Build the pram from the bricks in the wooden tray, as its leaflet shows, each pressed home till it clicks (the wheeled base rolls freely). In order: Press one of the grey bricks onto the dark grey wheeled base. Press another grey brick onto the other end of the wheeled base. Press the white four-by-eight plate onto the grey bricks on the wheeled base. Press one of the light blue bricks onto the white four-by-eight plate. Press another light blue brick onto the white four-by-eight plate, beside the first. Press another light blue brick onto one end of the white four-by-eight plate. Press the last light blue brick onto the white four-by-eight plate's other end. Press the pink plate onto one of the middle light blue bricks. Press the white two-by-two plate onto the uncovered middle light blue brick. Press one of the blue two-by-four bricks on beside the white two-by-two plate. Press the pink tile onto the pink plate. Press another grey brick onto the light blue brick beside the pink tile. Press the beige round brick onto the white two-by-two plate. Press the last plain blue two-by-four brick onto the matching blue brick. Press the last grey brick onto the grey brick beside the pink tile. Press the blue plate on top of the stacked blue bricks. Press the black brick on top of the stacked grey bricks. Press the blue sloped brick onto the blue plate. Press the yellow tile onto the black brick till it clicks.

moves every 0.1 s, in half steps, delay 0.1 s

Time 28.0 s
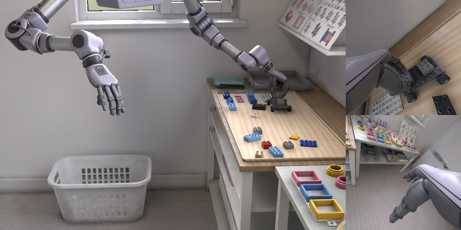C519 R448617610500600500566500425096t515488623i526605624m505606625r484606622l460602603e363569674 L628665786501600499400501503025t515475624i522434625m505435625r488457556l472460550e536586823

L494518499
L488524501
L488526501501500503500
L487526504
L487524504501498503500
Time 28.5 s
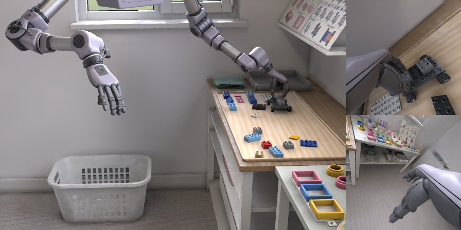C519 R448617610500600500566500425096t515488623i526605624m505606625r484606622l460602603e363569674 L628666785501600499400501504025t515475624i522435625m505435624r488457556l472460550e535587822

L493512505
L500502504500498500500
L500500504
hold
hold
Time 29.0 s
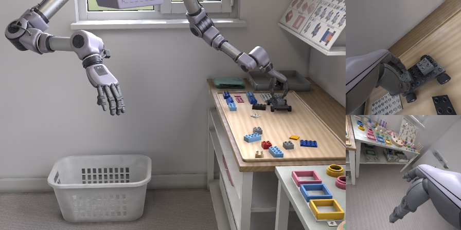C519 R448617610500600500566500425096t515488623i526605624m505606625r484606622l460602603e363569674 L628666786501600499400501503025t515475624i522434625m505435625r488457556l472460550e536586823

hold
Lt502479494i499510497m500510496
Lt500501500i500501500m500501500
Li500499500m500499500
hold
Lt500499500i500499500m500499500
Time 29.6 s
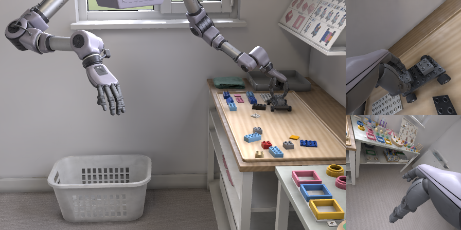C519 R448617610500600500566500425096t515488623i526605624m505606625r484606622l460602603e363569674 L628666786501600499400501503029t515477624i522433625m505434625r488457556l472460550e536586823

Lt500500499i500499500m500499500
Lt500504500i500495500m500495500
Lt500507500i501491500m500491500r500502504l500501504
Lt500506501i501493500r500503506l501502506
Lt500502500i500497500m500497500r500502507l501502506
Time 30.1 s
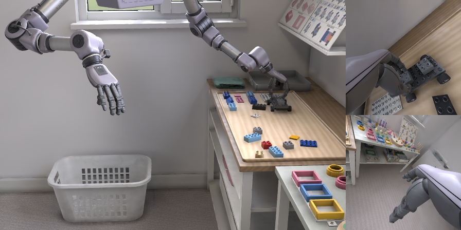C519 R448617610500600500566500425096t515488623i526605624m505606625r484606622l460602603e363569674 L628666786501600499400501502038t515481624i523428625m505428625r488457556l472460551e536586822

Lt500499500r500501506l500501504
Ll500500503
Lr500500503l500500502
L500498500
L500492500r500500501
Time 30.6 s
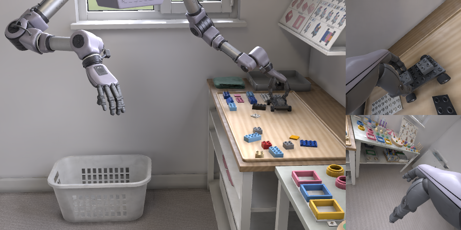C519 R448617610500600500566500425096t515488623i526605624m505606625r484606622l460602603e363569674 L628666786501600499400501503042t515482624i523425625m505425625r489460565l473462559e536586822

L500484500
L500478500
L500474500
L500478500
L502488501
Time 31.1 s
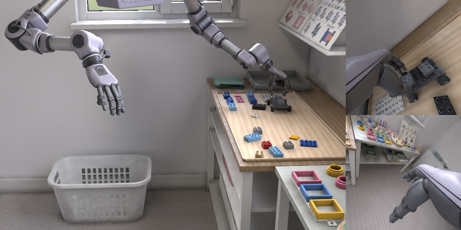C519 R448617610500600500566500425096t515488623i526605624m505606625r484606622l460602603e363569674 L628662786501600499400501502042t515482624i523425625m505425625r489460566l473462559e537584826

L500498500
hold
hold
Lt500501500i500499500
Lt500507502i501491502m500509497
Lt500518502i502481502m500524479
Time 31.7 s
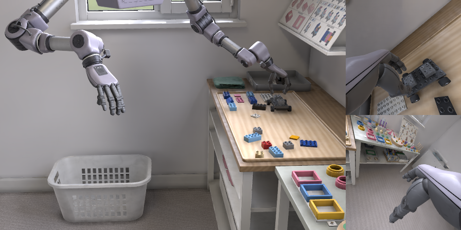C519 R448617610500600500566500425096t515488623i526605624m505606625r484606622l460602603e363569674 L628660786501600499400501503043t515483624i523424626m505425625r489460566l473462559e537583827

Lt500525499i502476499m500530459
Lt501522497i502481497m500521459
Lm500507476
Lm500502491
Lm500500495
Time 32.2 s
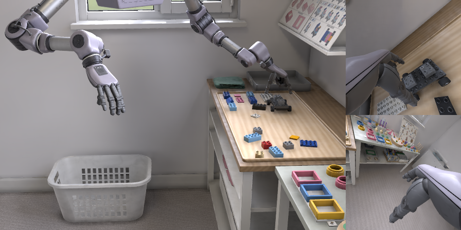C519 R448617610500600500566500425096t515488623i526605624m505606625r484606622l460602603e363569674 L628660786501600499400501503070t515511623i526396625m505457579r489460566l473462559e537583827

Lm500499496
Lm500499497
hold
hold
L499492515500498500500t499493501i499506501
L496484534500494500500t499490501i499509501
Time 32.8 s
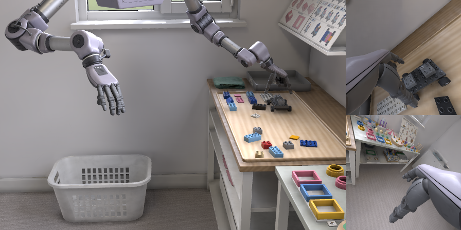C519 R448617610500600500566500425096t515488623i526605624m505606625r484606622l460602603e363569674 L628660786501600499400501502071t516512623i526396625m505456574r489460566l473462559e537583827

L493488559500492500500t500488501i499511501
L490496578502488501500t500494500i499505500
L487506588502486501500t500494500i500504500
L489514588500486500500i500504499
L489522584499488502500t500491501i499507501m500500499r500500499
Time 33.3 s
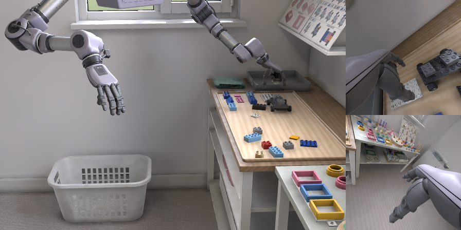C519 R448617610500600500566500425096t515488623i526605624m505606625r484606622l460602603e363569674 L625659805501600499400501492051t515498624i525408626m505456574r489460566l473462559e538573838

L491526572502490501500t500499500i500501500m500501500r500501500
L493528546502492501500i500500499m500501500
L495526524t500503499i500499499m500500501r500500501
L499516511500498500500
Lm500499500
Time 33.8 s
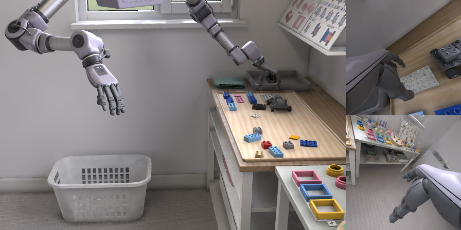C519 R448617610500600500566500425096t515488623i526605624m505606625r484606622l460602603e363569674 L623666819500600500401500485047t515496624i524411625m505457574r489460566l473462559e536571841

hold
hold
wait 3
L499512493
L499526488500498500500
L500538491
